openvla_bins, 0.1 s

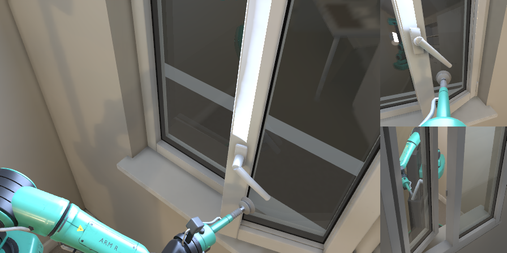R 139 190 851, 77 -36 53, 64 54 -55, 40. Camera 2130, 1 -71 -71

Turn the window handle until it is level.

129 126 131 126 122 122 255
